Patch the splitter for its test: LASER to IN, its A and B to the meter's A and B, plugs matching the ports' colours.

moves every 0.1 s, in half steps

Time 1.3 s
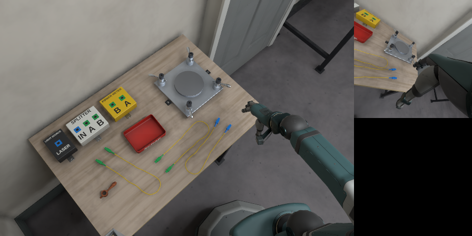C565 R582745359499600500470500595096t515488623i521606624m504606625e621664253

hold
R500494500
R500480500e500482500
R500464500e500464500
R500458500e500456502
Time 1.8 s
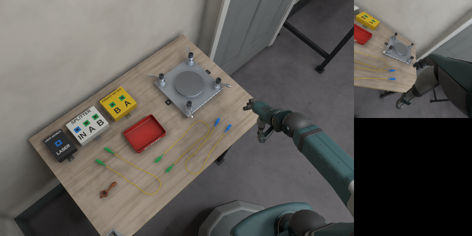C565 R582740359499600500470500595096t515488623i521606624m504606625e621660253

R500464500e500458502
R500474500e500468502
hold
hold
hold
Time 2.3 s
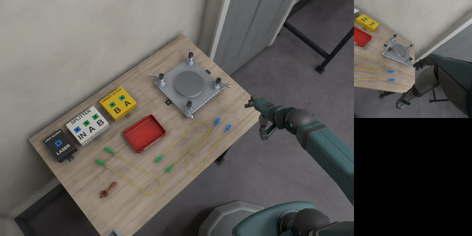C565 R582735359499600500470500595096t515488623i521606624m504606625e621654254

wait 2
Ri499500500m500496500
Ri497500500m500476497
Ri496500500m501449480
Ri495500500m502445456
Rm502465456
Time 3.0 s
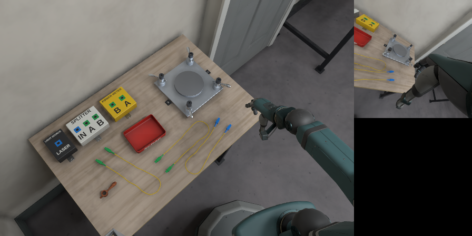C565 R582735359499600500470500595078t515488623i517605624m505556605e621654253

Rm501487473
hold
Rm500499495
hold
hold
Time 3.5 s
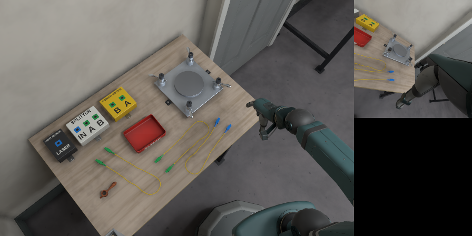C565 R582735359499600500470500595072t515488623i515605624m506544576e621654253

R490506494492486490500t500509502i500485502
R478514486484470480500t500512501i500483498
R468522478480456472500t500512501i500485496
R462526474478444468500t500510498i500488485
R460526470478434466500t500510493i501489485
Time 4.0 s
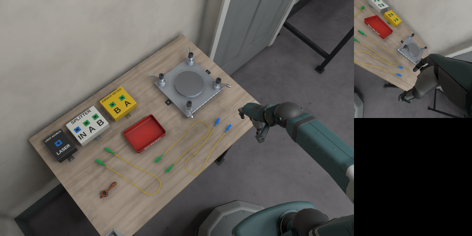C565 R577739355520597490444520580047t515502624i515585619m506544575e619653262

R460524470480430468500t500512485i501490488
R464522470482430472500t500511484i501490495
R466522470484428474500t501511488i501490499
R470522472488424476500t501511495i500495500
R472518474490424480500t501510498i500495500
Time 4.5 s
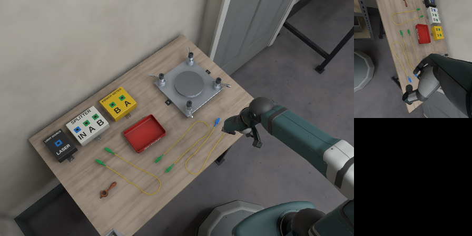C565 R570745348550587501416548526021t516520607i517569608m506544575e613653273

R474518472492424482500t500502499i500498499m500500499
R476518472492424484500t501507497i502490495m500500497
R478518474490424486500t500499500i500499500m501500500
R480516474488424486500t501502501m500500501
R480516476488422488500t500500501i500500502m500500501
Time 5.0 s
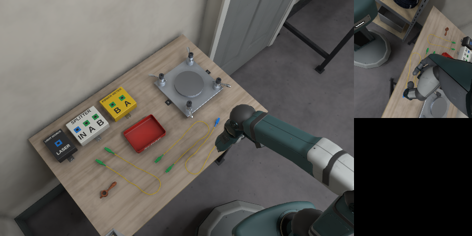C565 R564750342551580531429560463013t517526606i518565607m507543574e608653278

R482516476488422490500t501510497i502490496m500500498
R482516476486424490500t500503499i500498499m499500500
R482516476482424490500t500500501i499504502m500500501
R482518478478424488500
R480518478472428486500
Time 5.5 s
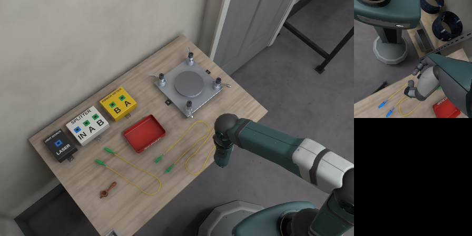C565 R558754336529582549479555419010t517529606i518565608m506543574e603654281

R476520478464434480500i500501500
R472522478458440476500t500499500
R470522480454446474500
R472520480454454472500
R476518484460464474500
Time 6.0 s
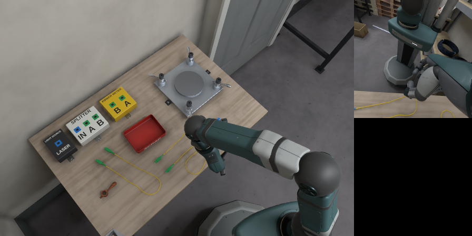C565 R551760329526592529536518409012t517528606i518566608m506543574e584662293

R480516488468474480500
R490510492482486490500
hold
hold
R500498502500500500500
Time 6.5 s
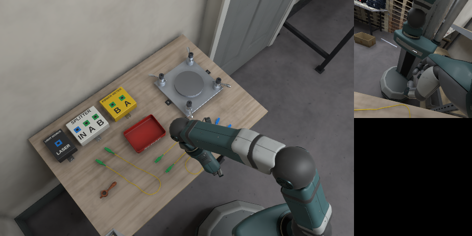C565 R548762326532593518548500412012t517528606i518566608m506543574e577667297

hold
R500500500
B500500499
B500500490
B500500475
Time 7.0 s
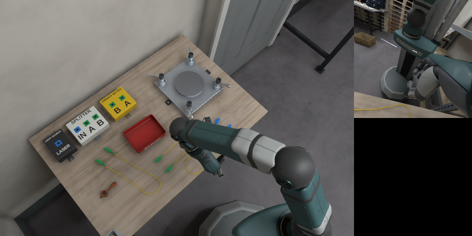C565 R549762327532593518548500412012t517528606i518566608m506543574e577667297

R502500502 B500500457
B500500444
B500500436
R502500502 B500500434
B500500438
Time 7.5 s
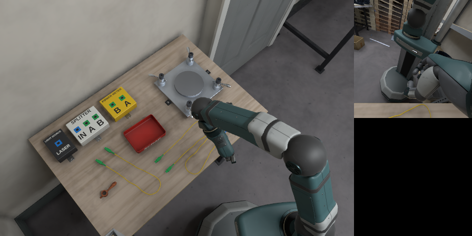C565 R565762340535593511529500404012t517528606i518566608m506543574e586667305

B500500449
B500500463
B500500481
R498500498 B504500493
B514500495
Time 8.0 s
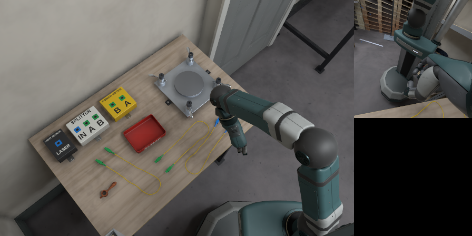C565 R576762346536593506517500401012t517528606i518566608m506543574e593667309

B527500489
B540499482
B550499476
B558499474
B562498472
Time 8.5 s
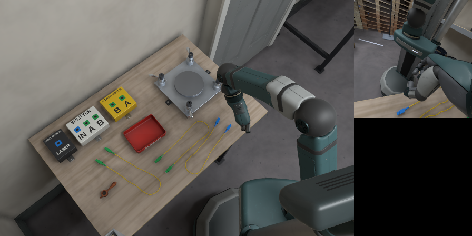C565 R583762371536593504510500401012t517528606i518566608m506543574e598667333

R502500502 B563498471
B559499474
B554499477
B545499478
B535499483
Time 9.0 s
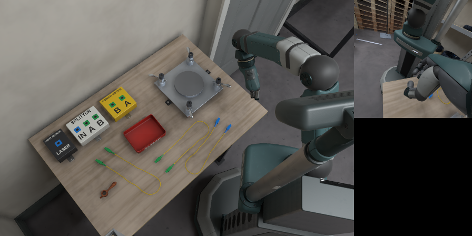C565 R597762405536593500500500400012t517528606i518566608m506543574e608667365

B521500491
B508500497
hold
R498498496
hold
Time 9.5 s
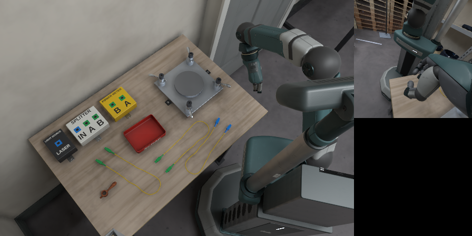C565 R600762410536593500499500400012t517528606i518566608m506543574e610667371

hold
R500500500
hold
hold
R478514476500490500500
R455528448500478500500
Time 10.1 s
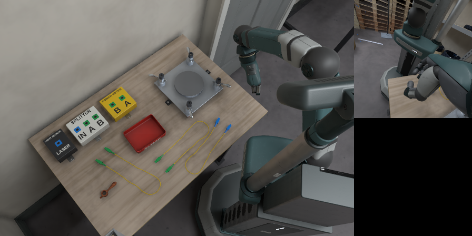C565 R597764407536593502504500400012t517528606i518566608m506543574e609667370

R435540427500468500500
R427546419500464500500
R425548415500460500500
R425548413498458502500
R427548415498458502500
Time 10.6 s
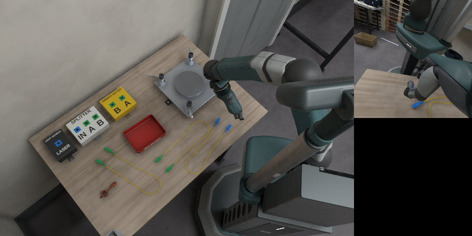C565 R576777384534593514539500408012t517528606i518566608m506543574e595668361

R433550421498460502500
R447552439498468502500
R464554462500480502500
R484556486500490502500
R498552498
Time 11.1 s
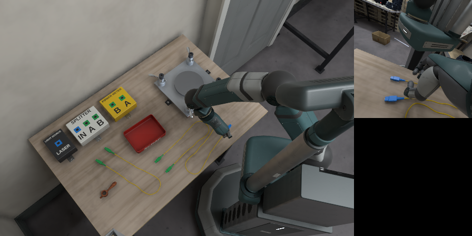C565 R565791372530593521558500418012t517528606i518566608m506543574e580674355

R502534504
hold
hold
hold
hold
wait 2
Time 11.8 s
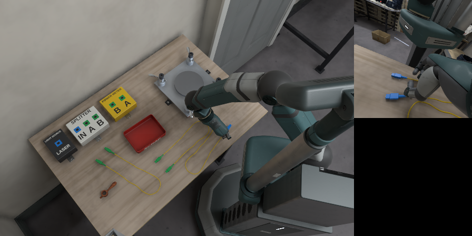C565 R565794373530593521557500418012t517528606i518566608m506543574e579677356

R522508512500508500500
R542518522498514498500
R542522524498514498500
R530524516500510500500
R516526506500506500500
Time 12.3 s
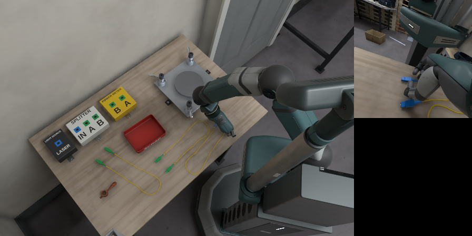C565 R573798377532593517549499413012t517528606i518566608m506543574e581678362

R504526502
R500516500
hold
R500500498
hold
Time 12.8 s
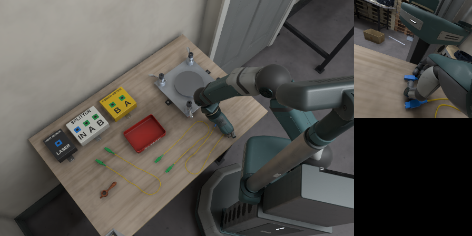C565 R574802377532593517549499413012t518528606i518566608m506543574e579680364

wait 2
R500504500
R500506500
hold
Rt499500501
hold
Rt498499501
Ri499501500
R502502500
R502500500t499504501i500496500
hold
Rt500504500i500495500
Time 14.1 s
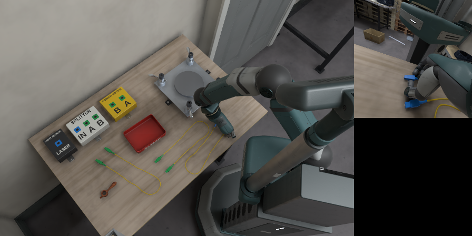C565 R574802377532593517549499413008t517530606i518563608m506543574e579680364

Rt500503500i500495500
Ri501495500
Rt500502500i501495500
Rt500503500i501495500
Rt500502498i500497498
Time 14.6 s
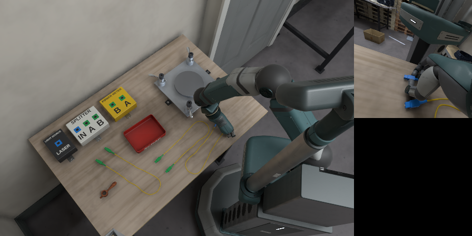C565 R574802377532593517549499413003t518533606i519557608m506543574e579680364

Rt501508495i502492494m500500497
Rt501514492i502487491
R500496500t501509496i502492495m500500497
R500478500t500507498i499493497m500500497
R500458500m500500497
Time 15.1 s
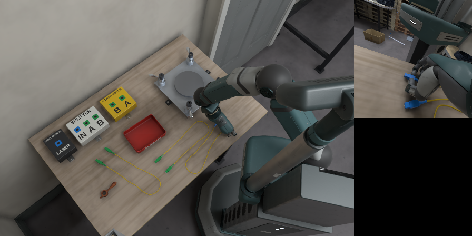C565 R574800377532593517549499413001t518534606i520557607m506544571e580679363

R500448500m500500497
R500450500m500500497
R500470500
Rt501507496m500500497
R500500500
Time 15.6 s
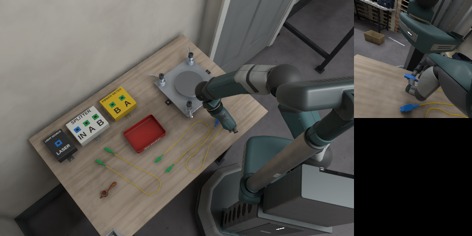C565 R574790377532593517549499413001t518534606i518557608m507544566e585674360

Rm500500497
hold
hold
Rm500501499
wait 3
R500494500
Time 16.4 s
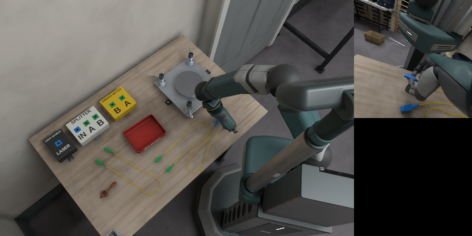C565 R574791377532593517549499413001t518534606i518557608m507545563e585674360

R498464498502500500500
R492432496506500502500
R472412488516500510500
R450406477528500516500
R432408469534502524500
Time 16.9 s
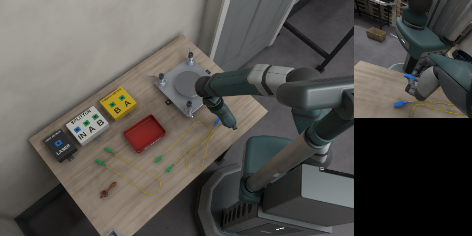C565 R567773375526593528548512413001t518534606i518557608m507545563e594664349

R422412467536506530500t501509496i502491495
R420414469534510534500t501510494i503489493
R420416469530512536500t501512493i503487492
R420416471526516540500t501514493i500486491
R418416471522518542500t502516491i498485490
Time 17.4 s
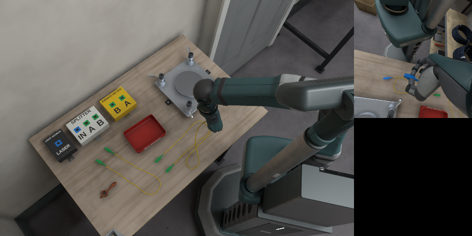C565 R545749366501585553529550419001t518534606i520556608m507545563e609656334

R420416469518520544500i502484489
R420418465514522544500
R422418459508522544500
R422420455504524546500
R427424449500524546500
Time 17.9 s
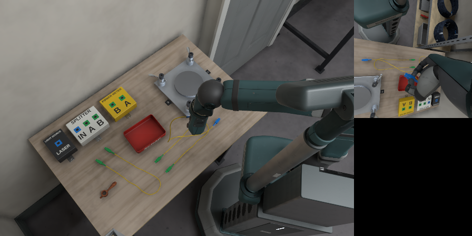C565 R523727357481575563489563423001t519534606i518556608m507545563e618653329

R431428445494524546500
R433430441490524544500
R435430439484524544500
R435430437480524544500
R437432437478522542500
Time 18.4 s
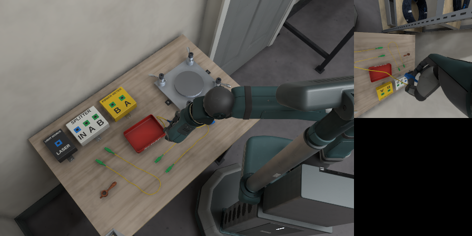C565 R505707341466572561450541424001t519534606i518556608m507545563e622653328

R441440441476518538500
R450450451478514532500
R470470470486508520500
hold
Rt500515491i503486490
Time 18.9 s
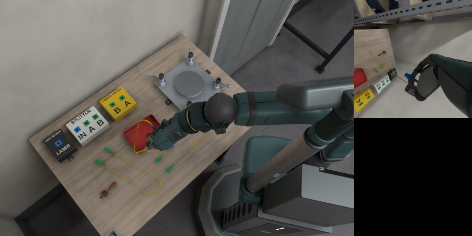C565 R494696331456572554435516426001t519534606i518556608m507545563e622653327

Rt500511494i502489493m500501499
Rt500507496i502493495
hold
hold
hold
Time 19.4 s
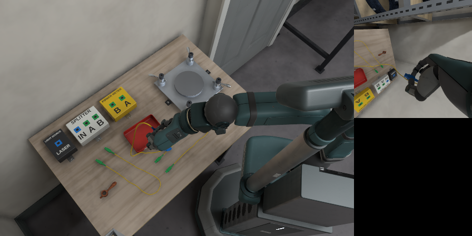C565 R494696331456572554435516426002t518534606i520557608m506546562e622653327

hold
hold
hold
R526484516506496492500
R556468533514492482500
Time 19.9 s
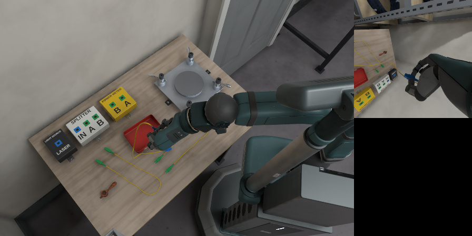C565 R496695332457571555436519426002t518534606i520557608m506546562e623653327

R578454543518490476500i500492495m500500501
R584450549518488472500t501509495i501490494
R587450553518488468500t501511494i501488493
R587452555516488468500t501513493i502487492
R579456551512490472500t501515492i500486490
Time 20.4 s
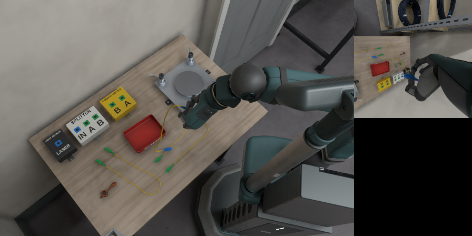C565 R518683345468571563453545424001t518534606i523556608m506546563e631653327

R570464545508492474500t502516491i499484489
R564468543508492476500i502484489
R564470543506492476500
R566470545504494476500
R564472545502494476500
